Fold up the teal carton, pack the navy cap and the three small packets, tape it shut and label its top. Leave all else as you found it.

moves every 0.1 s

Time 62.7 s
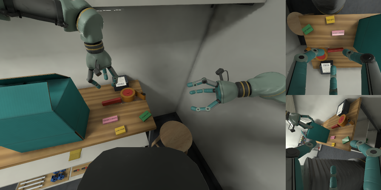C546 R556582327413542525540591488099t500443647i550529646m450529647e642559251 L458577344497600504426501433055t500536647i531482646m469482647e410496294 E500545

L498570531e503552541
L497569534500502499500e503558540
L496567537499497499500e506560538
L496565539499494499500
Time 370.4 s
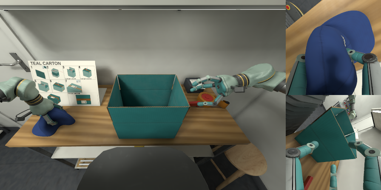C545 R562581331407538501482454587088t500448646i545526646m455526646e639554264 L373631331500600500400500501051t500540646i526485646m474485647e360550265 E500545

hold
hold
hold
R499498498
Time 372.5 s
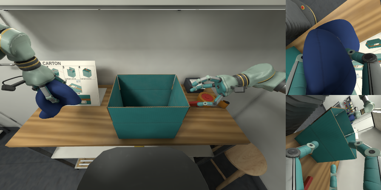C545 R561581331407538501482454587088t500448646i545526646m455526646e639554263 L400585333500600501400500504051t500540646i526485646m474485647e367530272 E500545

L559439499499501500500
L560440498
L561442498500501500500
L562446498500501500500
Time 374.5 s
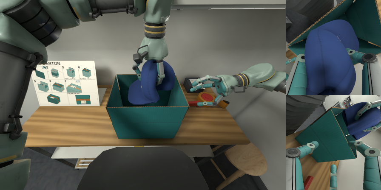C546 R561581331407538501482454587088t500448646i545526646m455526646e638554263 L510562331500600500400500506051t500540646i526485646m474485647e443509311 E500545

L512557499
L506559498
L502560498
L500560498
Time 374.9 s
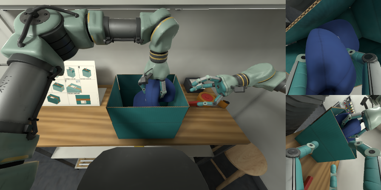C546 R561581331407538501482454587088t500448646i545526646m455526646e638554263 L514578331500600500400500506051t500540646i526485646m474485647e445520316 E500545

L499560498
L498560498
L498557498
L499553498
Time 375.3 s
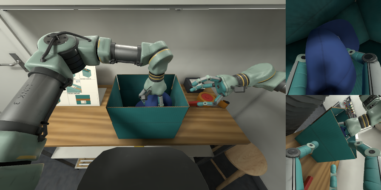C546 R561581330407538501482454587088t500448646i545526646m455526646e638554263 L514600331500600500400500506051t500540646i526485646m474485647e444533320 E500545

L499546498
L499539498
L499532498
L499526499
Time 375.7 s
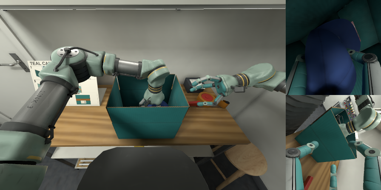C546 R561581330407538501482454587088t500448646i545526646m455526646e638554263 L514614331500600500400500506051t500540646i526485646m474485647e445542322 E500545

L499519499
L499513499t500499500
Lt500505501i507496501m493496501
Lt500517501i520489502m479489501
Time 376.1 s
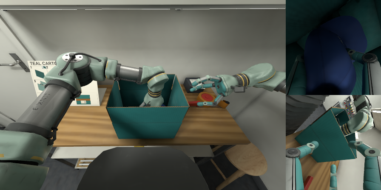C546 R561581330407538501482454587088t500448646i545526646m455526646e638554263 L514619331500600500400500506054t500541647i528484647m473484647e445546322 E500545

L499500499t500523500i528484500m472484500
Lt500520499i524486498m475486498
Lt500513498i518490497m481490497
Lt500508498i511494497m488494497
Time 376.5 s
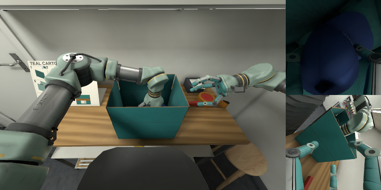C546 R561581330407538501482454587088t500448646i545526646m455526646e638554263 L514619331500600500400500506112t500565647i555468647m445468647e445546322 E500545

Lt500504499i507497498m493497498
Lt500500501i503499499m497499499
Lt500496501i500501500m500501500
Lt500494501i497502502m503502502
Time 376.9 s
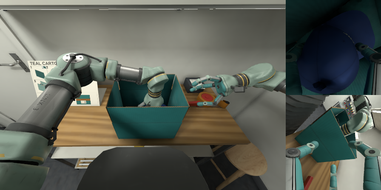C546 R561581330407538501482454587088t500448646i545526646m455526646e638554263 L514619331500600500400500506129t500570646i564463645m436463645e445546322 E500545

Lt500490501i488507503m512507503
Lt500487501i482510503m518510503
Lt500488501i482510502m518510502
Li488507501m512507501
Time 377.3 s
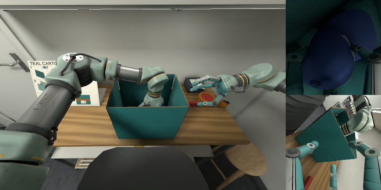C546 R561581330407538501482454587088t500448646i545526646m455526646e638554263 L514620331500600500400500506101t500558647i551470648m449471648e445546322 E500545

Lt500495500i494504500m507504500
Lt500496499i497502499m503501499
Lt500495499m501501499
Lt500495499m501501499
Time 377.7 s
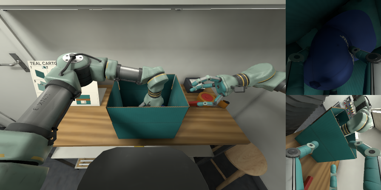C546 R561581330407538501482454587088t500448646i545526646m455526646e638554263 L514620331500600500400500506085t500552647i543475647m457475647e445546322 E500545

Lt500495500i498501499m502501499
L498498499
Lt500496500
Li499501500m501501500
hold
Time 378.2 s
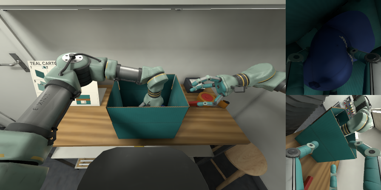C546 R561581330407538501482454587088t500448646i545526646m455526646e638554263 L514619331500600500400500506081t500548647i542475647m458475647e445546322 E500545

hold
R499499499500500501500 L499494499t500499500i501500500m499500500
R499500499 L499488499t500501500
R498501499500500502500 L499477499t500511500i509496500m491495500
R497503500500500502500 L499467499t500505500i503499500m497499500
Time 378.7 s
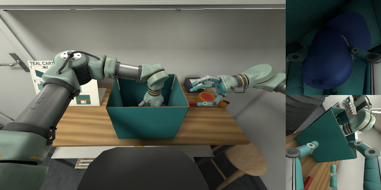C546 R561581330407536501483454587088t500448646i545526646m455526646e638554263 L514616331500600500400500506094t500555647i547473647m453472647e445544322 E500545

R496504500500500503500 L499457499t500511500i509495500m491495500
R496506501500500504500i499500500 L498450500t500518499i516491499m484491499
R495507501500501505500 L499438500t500523498i520488498m480489498
R495509501500501506500t500501500m501500500 L498428500t500513498i516490497m484491497
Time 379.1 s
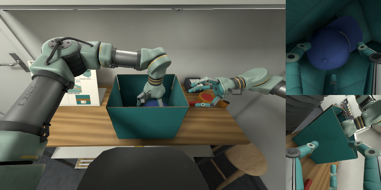C546 R560583331405532501485453587088t500448646i545526646m455526646e638556264 L513600331500600500400500506135t500576646i565462646m435463646e444535321 E500545

R495509501500500507500 L493424499t500501500i503498500m497498500
R495510501500500507500i498499500m502499500 L484426499t500496501i497502501m503502501
R494510502500500507500i499499500m501499500 L467435498i495503501m505503501
R494510502500500507500t500501500 L451444499499498498500t500496501i495503501m505503501
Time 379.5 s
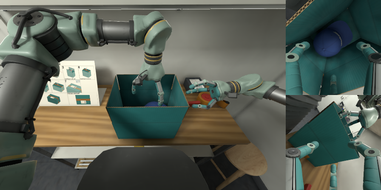C546 R558587332403525501489452587086t500449646i544525646m456525646e637559265 L508578331500600500400500506132t500574646i564463646m436463646e440520316 E500545

R494510502500500507500 L441453498498494493500t500495501i495503502m504502502
R494510501500500507500i499499500m501499500 L436460499497489488500t500499500i497502500m503502500
R494510501500500507500 L436465499496483482500t500499500i497502500m503502500
R494510501500500506500t500501500 L437468498495479478500t500498499i497502499m503501499
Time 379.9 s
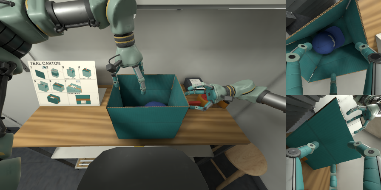C546 R557590333402517501492451587084t500449646i543525646m457525646e636562267 L489565332514599498401514493123t500570647i559466647m440466647e419516310 E500545

R495510502501500507500 L438474498493477475500t500497500i497502500m503501500
R494510502501500507500i499500500m501500500 L439480498492476474500t500497500i496502500m504502500
R495510502500500507500t500501500 L440490498490477474500t500497500
R494510502500501507500 L441500499489477474500t500497500i496502500m504502500
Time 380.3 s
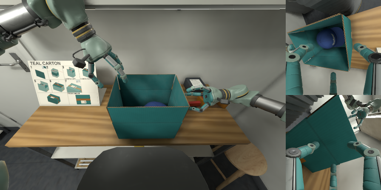C546 R556593334400510501496450587083t500450646i543525646m457525646e635566269 L472559332541591496414538467114t500566647i556468647m444468647e393526301 E500545

R495510501500501506500t500505500i494497500m506497500 L441512499487478473500t500497500i497502500m503502500
R494509501500500506500t500500501i499499500m501499500 L442521499486479473500t500497500i496503500m504502500
R494508501500500505500t500500501 L442529499484480473500t500496500m504502500
R493507501500500505500 L444533498483480473500t500496500i496502500m504503500
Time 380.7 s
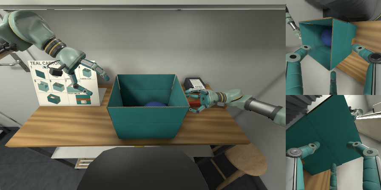C546 R554596335400504501499450587079t500452647i541524646m459524646e634570270 L455566332567574495438552442104t500562647i551471647m449470647e373543287 E500545

R493505500500500504500 L449536498483481473500t500496500m504502500
R492503500500500503500 L459536498482481473500t500497500i496502500m504503500
R492501499 L484534498481483474500t500497500i496502500
R492500499 L509533498481486473500t500497500i496503500m504503500
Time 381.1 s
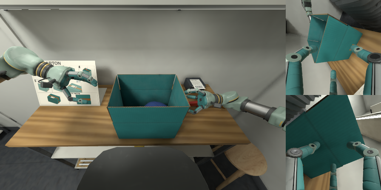C545 R552598335400501501501450587080t500452647i541524646m459524646e633572272 L445576332586551497467552422095t500558647i547473647m453473647e363556272 E500545

R493500499 L526538494484491471500t500496500i496502500m504502500
R494500500 L531546489489494468500t500492500i496503500m504502500
R495499500 L530552484494497466500t500496500i496502500m504502500e504547492
R495499499 L528553482497498467500t500497500
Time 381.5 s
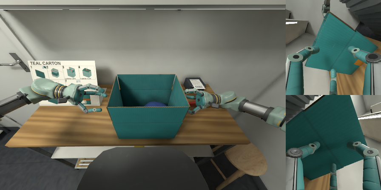C546 R550598335400500501501450587080t500452647i541524646m459524646e632572273 L453588329597524498486549414085t500551647i543475647m457475647e363568268 E500545

L527540485499499474500i498501500
L526525490500499484500t500494499i493504499m506504499
R499499499 L520511494500499492500t500498500i498501500m502501500
Lt500499500i502499500m499499500
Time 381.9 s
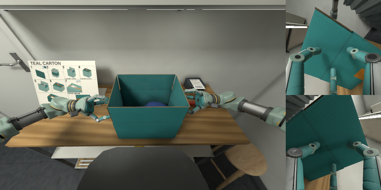C546 R549598335400500501501450587080t500452647i541524646m459524646e632573273 L461598326600501499499550413076t500548646i539478646m461478646e366580269 E500545

hold
L502499499
hold
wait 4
L501499499
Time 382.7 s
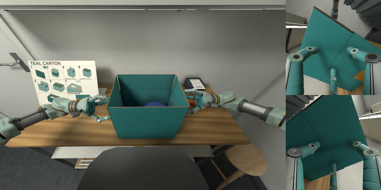C545 R549598335400500501501450587080t500452647i541524646m459524646e632573273 L462598326600500499499550413080t500548646i542476646m459476646e366580269 E500545

hold
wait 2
R498498499 L502499499
R496498499 L503499499
R495498498 L505499499
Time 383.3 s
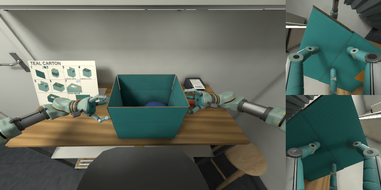C545 R549598335400500501501450587080t500452647i541524646m459524646e632573273 L463598326600500499499550413080t500548646i542476646m459476646e366581269 E500545

R495499498 L505499499
R495498498500500497500 L505498499500500503500
R496498499500500494500 L504497498500500507500
R496497499500500491500e501485504 L504497498500501510500
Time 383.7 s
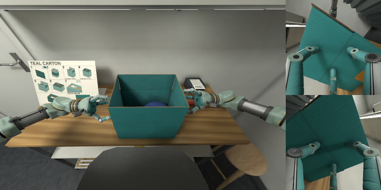C546 R548598335400504501499451587080t500452647i542524646m459524646e632572273 L464598326600504499497549413080t500548646i542476646m459476646e366580270 E500545

R496497499500500490500e501485504 L504497498500501510500m499500500
R496498499501500492500 L503498499500501508500m499500501
Ri500500501 L503498499i500500501
Rm500501501 Lm498500501
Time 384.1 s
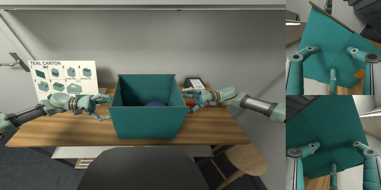C545 R547597335401511501495450587080t500452647i542524646m459524646e633568274 L464598326599512499493549413080t500548646i542476646m459476646e365576270 E500545

Lm498500501
R498499499500500499500t500500499
hold
Rm499501500
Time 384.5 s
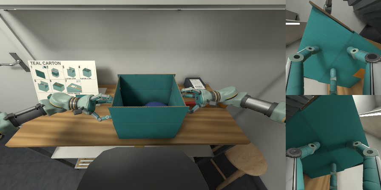C545 R547597336401512501495451587080t500452646i542524647m459524647e633568274 L464598326599512499493549413080t500548646i542476647m459476647e365576271 E500545

Lm497500500
Ri500501500
R496499498500500493500 L504499498500501506500i499500500
R494498498500500486500 L506498498500501514500
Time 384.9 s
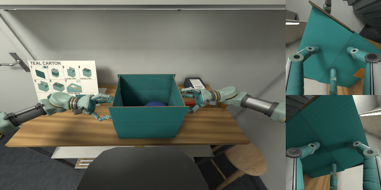C545 R547597335401515502494451587080t500452646i542524646m459524646e633567273 L465598326599515499492549413081t500548646i542476647m458476646e365576271 E500545

R493499498500499479500t500500501 L507499498500501521500
R492501499500499476500 L508501498500501524500
R491504499500499475500m498500501 L509504499500500525500m498500501
R491508499500500475500i498499501 L509507499500500525500
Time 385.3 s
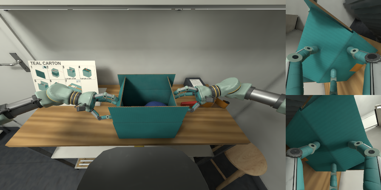C545 R546598336407537501483454587083t500452647i545526646m458525647e633560275 L466598326593538499480546413084t500548646i545473646m457476647e365568274 E500545

R491511499500500477500i496498501 L508510499500500523500i496504500
R492514499500500479500t500503499i495497500m503498500 L507513499500501521500
R493516499500500482500t500507499i488493499m510494499 L506516499500501518500i493506500m501500500
R494517499500499485500t500511498i482489498m516491497 L505517499500501515500i492506500
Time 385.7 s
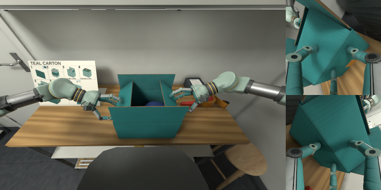C545 R545602336416554501475458587082t500454646i547527647m460523647e632553278 L467602326584554499472542414086t500548646i547473646m456476647e367562279 E500545

R495518499500499488500t500510499 L505518499500501512500i490507500m502500500e509485517
R495518498500499490500t500504500i486492499m507497499 L504518499500501510500i489507500m503499500e509479517
R497511498500500494500t500498501i490495500m500501501 L503515499i488508500e509481515
R500501498500500499500t500501500m501500501 Li486508500
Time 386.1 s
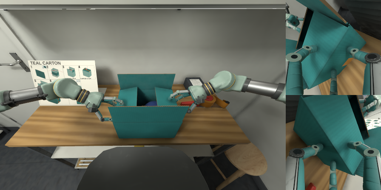C545 R544606336422563502470461587067t500461646i543525646m468517645e630551280 L468606327578563500468539414086t500548646i548473647m456476646e369556282 E500545

R507486501499500505500t500500501i492495500m500501502 L501507498i485509500m504499501
R515473506500499510500i493496500m500502501 Li484509499m504499501
R524462515500500514500t500495501i496497500m495505501 Li483509499
R530457526500500517500t500491501i501501500m491506501 Li482509498
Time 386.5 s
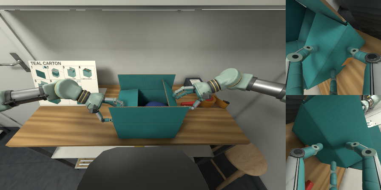C545 R549598338416554501474458587068t500458647i538522647m465520646e632552278 L468608326577564500468539414084t500548646i547474647m457476647e369555283 E500545

R525458538500503516500t500492500 Li482510498
R516463548501506513500m495503500 Li482510497m504499500
R503470553501509509500 Li482509497
R492477553501510505500 Li482509497
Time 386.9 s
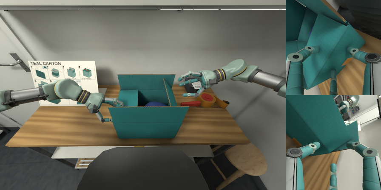C545 R554587353410542507485455588079t500452647i541523647m459524647e629553281 L468608326577564500468539414082t500548646i543476646m457476646e369555283 E500545

R479486540500508502500 L501503498499501501500
R467493524500505500500 Li483509498m505498501
R462501511 Li483508498
R464507504501501498500 Li483508498
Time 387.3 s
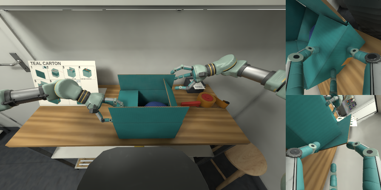C545 R545585362410542511490455589080t500452646i541524647m458524647e624552289 L468608326577564500468539414081t500548646i542476646m458476647e369555283 E500545

R469513501501499497500 L501503498499501500500
R476517500502499497500
R480519500502498497500 Lm505499500
R483518500503498498500
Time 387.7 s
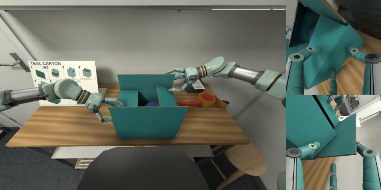C545 R537590362411545511487454588079t500453646i541524647m458524647e620553293 L468608326577564500468539414080t500548646i541477646m457476647e369555283 E500545

R485513499508496497500
R488506499515493496500 Li485507498m506499500
R490500497522490495500
R492496496526489494500t500497501 Li486507498
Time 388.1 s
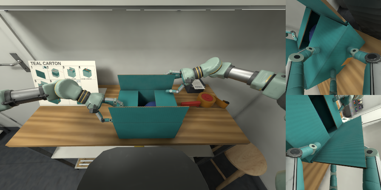C545 R534591362412547510479443579078t500454646i541524647m458524647e619554294 L468608326577564500468539414080t500548646i541476647m458475647e369555283 E500545

R494495493529489494500t500496501
R495495491530490494500i501500500 Lm506500500
R497495489530490493500t500496501
R497495488530491493500t500495501i503499500 Li486506498
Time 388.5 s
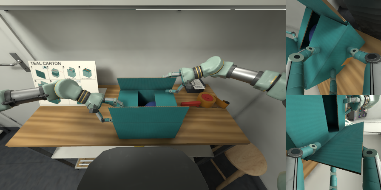C545 R532590360414549515468426559078t500454647i539526647m458524647e621553292 L468608326577564500468539414080t500548646i541477647m458476646e369555283 E500545

R498496486531491492500i504498500
R499497484531491492500i505497500
R499498482531491491500t500494501i506497500
R500499482530491491500i507497500 Li487505498
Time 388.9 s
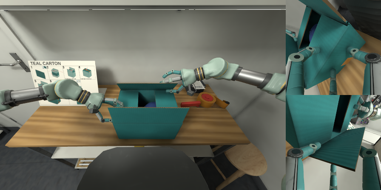C545 R532588357416550522457415531077t500454647i538525647m458524647e624552288 L468608326577564500468539414080t500548646i541477647m458475646e369555283 E500545

R499500481529490491500t500493500i508497499
R500501480528488491500i509498499e509496488
R500501482525488492500t500493500e507499491 Lm505501500
R500501485521490493500t500494500i512499500
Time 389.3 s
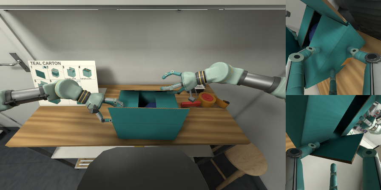C545 R531588352418550528448415502077t500451647i536524646m458524647e627551284 L468608326577564499467539414080t500548646i541477647m459475647e370555283 E500545

R500500490515493495500i513498500 Lm504502500
R501499494509495496500i514498500 Li488504498
R502498498503497498500t500498500i515498500 Li488504499
R502498501498499499500i516498500
